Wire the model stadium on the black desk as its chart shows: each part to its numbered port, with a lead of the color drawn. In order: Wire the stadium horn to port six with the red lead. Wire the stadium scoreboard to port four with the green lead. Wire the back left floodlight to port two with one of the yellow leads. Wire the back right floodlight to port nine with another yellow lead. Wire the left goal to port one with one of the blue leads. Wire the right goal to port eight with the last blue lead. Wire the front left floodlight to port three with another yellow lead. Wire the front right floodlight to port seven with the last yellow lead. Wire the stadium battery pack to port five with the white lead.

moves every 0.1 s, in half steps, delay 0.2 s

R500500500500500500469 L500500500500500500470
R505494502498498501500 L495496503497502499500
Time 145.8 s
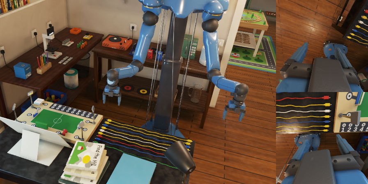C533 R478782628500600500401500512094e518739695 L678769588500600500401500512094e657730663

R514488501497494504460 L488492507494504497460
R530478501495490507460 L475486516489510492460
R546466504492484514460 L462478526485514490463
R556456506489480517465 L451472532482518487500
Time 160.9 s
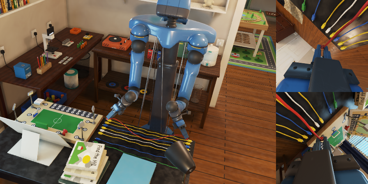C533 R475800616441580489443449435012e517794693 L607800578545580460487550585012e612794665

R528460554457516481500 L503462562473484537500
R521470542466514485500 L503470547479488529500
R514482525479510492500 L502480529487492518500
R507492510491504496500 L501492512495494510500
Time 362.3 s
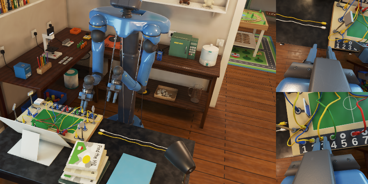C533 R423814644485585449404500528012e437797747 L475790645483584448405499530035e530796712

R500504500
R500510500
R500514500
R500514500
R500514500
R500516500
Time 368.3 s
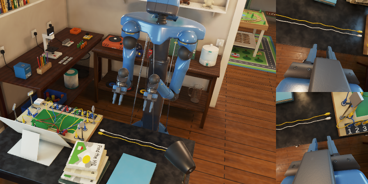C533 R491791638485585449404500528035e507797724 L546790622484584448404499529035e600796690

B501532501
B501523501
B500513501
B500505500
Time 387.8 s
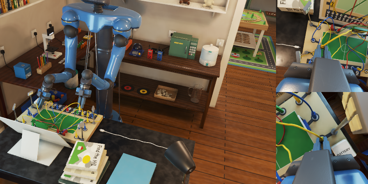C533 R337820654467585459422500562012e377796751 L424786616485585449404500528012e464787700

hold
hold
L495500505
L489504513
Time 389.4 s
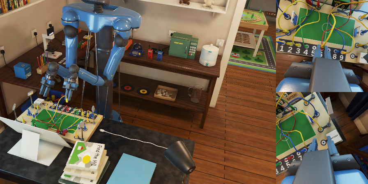C533 R345798669471584455416500554035e379797757 L391798654485585449404500528012e457791719

R488470545502472499500 L466560506
R470480540500474500500 L479552500
R463488531500478500500 L489538499
R471494523500484500500 L496522499
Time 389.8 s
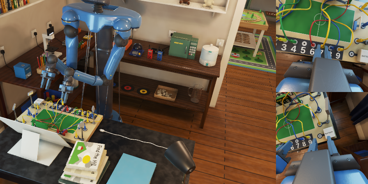C533 R342791679481585450406500535035e379797761 L383811656485585449404500528012e457791721

R483496513500490500500 L500510500
L502504499
hold
hold
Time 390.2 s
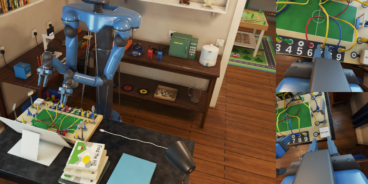C533 R338790683486585448404500527035e378797760 L382814656485585449404500528012e457791722

hold
hold
L500504500
L500510500
L500512500
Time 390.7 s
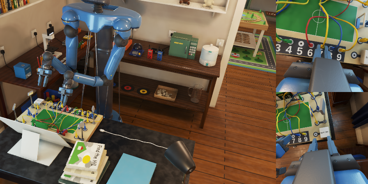C533 R338790682486585449404500527035e378797760 L382814656485585449404500528012e457791722

L500514500
L500516500
L500516500
L500516500
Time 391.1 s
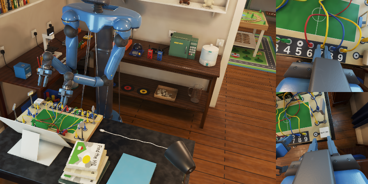C533 R338790682486585449404500527035e378797760 L382818656485585449404500528012e458792722

L500520500
L500524500
L500526500
hold
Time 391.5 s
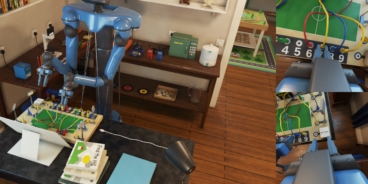C533 R338790683485584448404500527035e378797760 L382819656485584448404499528012e459792723

hold
L500512500
L500506500
L500502500
L500496500
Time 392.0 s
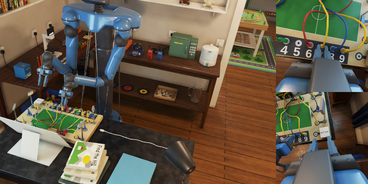C533 R338790683485585449404500527035e378797760 L382820656485584448404500528012e459792723

hold
hold
L500496500500500500510
hold
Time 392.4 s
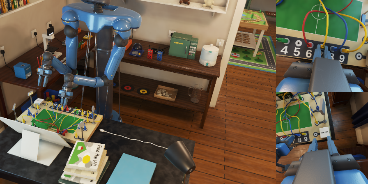C533 R338790682486585449404500528035e378797760 L382820656485585450404500528012e459792722

hold
hold
L501498502
L501492504
L502484508
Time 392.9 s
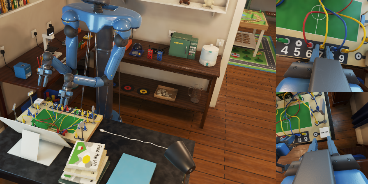C533 R338790682486585449404500528035e378797760 L382819656485585450404500528022e459792722

L504470515
L509458523500500500507
L513448525
L519444524500500500513
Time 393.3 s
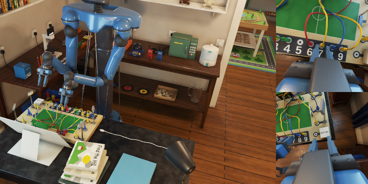C533 R338790682486585449404500527035e378797760 L383814659485585449404500528022e459792723

L530442518
L539440514498500501500
L545440510496500501500
L545446510
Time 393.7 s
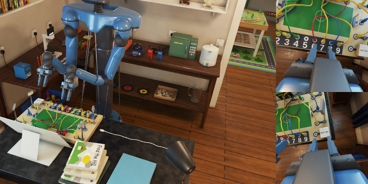C533 R338790682486585449404500527035e378797760 L388802663484585449404499528035e460793724

L535460507498500501500
L521474502
L511488501500500500500
hold
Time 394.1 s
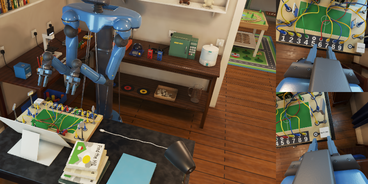C533 R338790682486585449404500527035e378797760 L397791665483583447404499529035e461793724

L500500500
hold
hold
B500504500
B500510500
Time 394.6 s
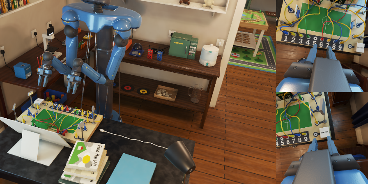C533 R338790682486585449404500527035e378797760 L397790665483584448404499529035e461793724

B500516500
B500523500
B500530499
B500536499
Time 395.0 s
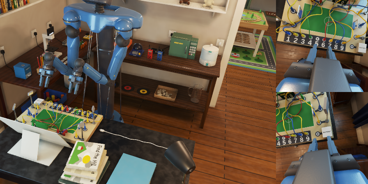C533 R344791681486585449404500527035e384797759 L403790664483584448404499529035e468793722

B499541500
B499546499
B500551499
B500555499
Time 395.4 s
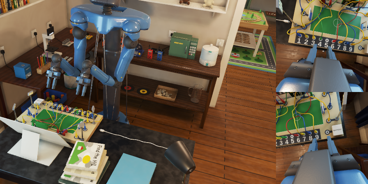C533 R361791676486585449404500528035e401797754 L420791659483584448404499529035e485793718

B499559499
B499562499
B500564499
B500565499
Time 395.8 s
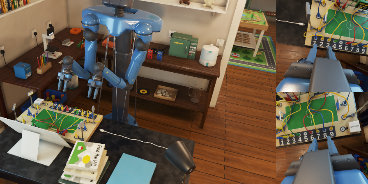C533 R386791669485585449404500528035e426797747 L445791652483584448404499529035e509793711

B499566499
B499567499
B500566499
B500565499
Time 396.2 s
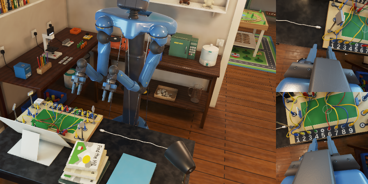C533 R414791662485585449404500528035e454797739 L473791644483584448404499529035e537793703

B499563499
B499560499
B500557499
B500554499
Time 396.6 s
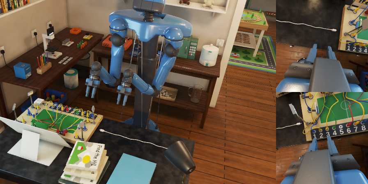C533 R440790654485585449404500529035e481797732 L499791636482584448405499530035e564793695

B500549500
B499544500
B499538499
B500533499
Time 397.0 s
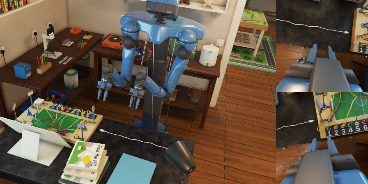C533 R462790648485585449404500529035e502797726 L521791630482584448405498530035e585793689

B500527500
B500520500
B500513500
B500507500
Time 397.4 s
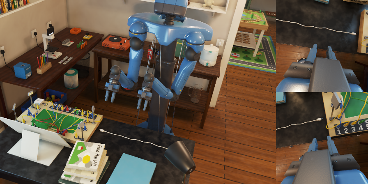C533 R473790645485585449404500529035e513797723 L532790627482584448405498530035e597793685

hold
hold
hold
hold
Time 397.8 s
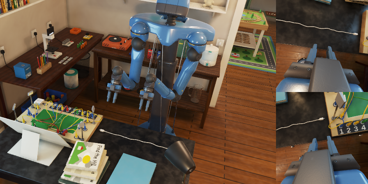C533 R474790645485585449404500529035e515797722 L533790627482583448405499530035e598793685

hold
R499502496503496503500 L512502492501506496500
R495504489509490508500 L526506482501512489500
R492510480513484517500 L544510466501522481500
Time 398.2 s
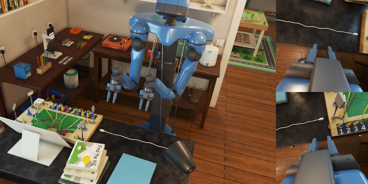C533 R474791644485585449404499528035e515797722 L534791626483584448405500532035e599793684

R490514474520478523500 L561514452501530475500
R488516468523474528500 L572516443501534468500
R486516467526472530500 L576516441498536465500
R486516469528470529500 L575514444497534461500
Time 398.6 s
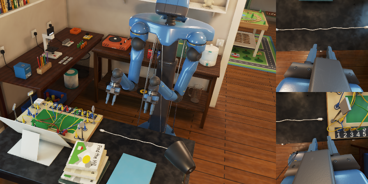C533 R472794639478588458403480511035e512796715 L547794616488587452415516551035e603794682

R486514469527472527500 L571514445498532459500
R487514471529474527500 L568514448499530456500
R487514472528474525500 L566514449499528454500
R487514472530476522500 L562514450503526453500
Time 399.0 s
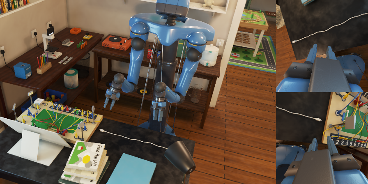C533 R469797632466590472409461484035e511794707 L563797604502588453439539569035e605794678

R487512472532476522500 L561512452506524452500
R487512472534476521500 L561512454509522453500
R487514471535478521500 L558512455513522454500
R487514471537478518500 L556512456516520456500
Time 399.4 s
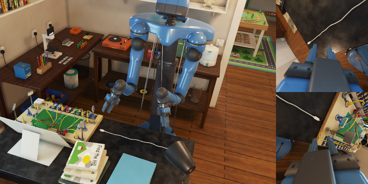C533 R466800626455588486422454457035e511792698 L576800593524586454470552580035e604792674

R489514472539478518500 L554510458518518455500
R489514472540480515500 L552510459522514456500
R487512472542482514500 L552510459525512459500
R487514472540482515500 L552512459528512460500
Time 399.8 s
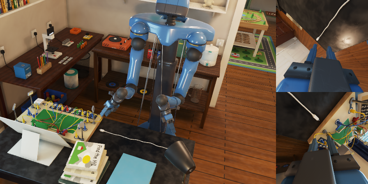C533 R463804619445583504437461433035e511787688 L589803584547580462498544590035e602789666

R487514472540482515500 L556512458528510460500
R489514472539478518500 L558510455526512461500
R494516473535474519500 L558512455524516463500
R506520479533472519500 L554514458521520465500
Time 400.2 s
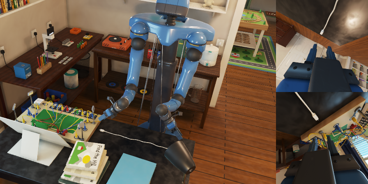C533 R460807613433572520452479415035e511782678 L601806574567569473517521596035e600785658

R516522485533472519500 L543518464515524468500
R524528489528476517500 L517528480510520476500
R527530492518482511500 L491536497506514484500
R522530496510490505500 L479536506503508491500
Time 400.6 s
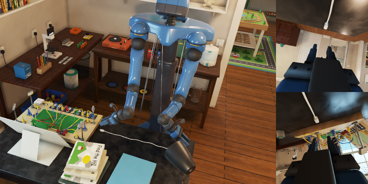C533 R463812609420556521472496404035e516781676 L610810567577556470534503594035e601784655

R512526498505496503500 L481532508
R504516499 L489524503
R500510500 L496516501
hold
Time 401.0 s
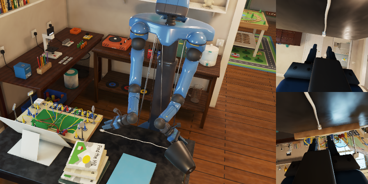C533 R466818608417553520477500403035e517781676 L606817568579553469537500593035e599784656

L501502502
hold
hold
hold
R498504501500502500496 L502504499500498500496
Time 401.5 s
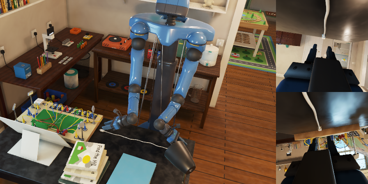C533 R466818608417553520477500403035e517781676 L606818568578553469537500593035e599784656

R495510504500504500490 L506510498500496500490
R491516505500504500500 L510516497500494500500
R489520505500506500487 L512520498500490500487
R491522505500506500500 L512522498500492500500
R493522504 L510522497500494500500
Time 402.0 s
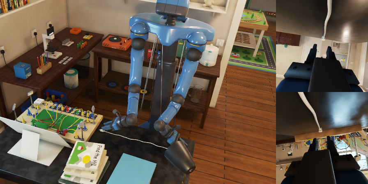C533 R465821609418553522474500403022e516780675 L608821567580553472534500594032e599783653

R495522504 L508524498
R494522502 L504522499
R496518501 L502518499
R498514501 L502512499
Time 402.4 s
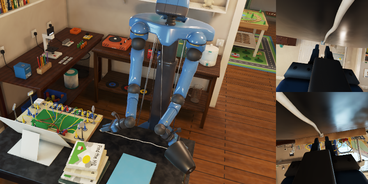C533 R463826610418553524472500404022e516779674 L610826567581553475530500595022e599781651

hold
hold
hold
R498502501499502498478 L501504502500500500478
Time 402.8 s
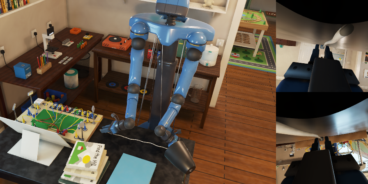C533 R463828610418553524472500404022e516779673 L610828567581553474530500595022e598781651

hold
R500502500500500500500
hold
hold
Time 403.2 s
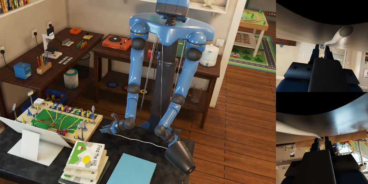C533 R463828610419553524471500404021e516778673 L610828567581553474530500595022e598781651

hold
hold
hold
hold
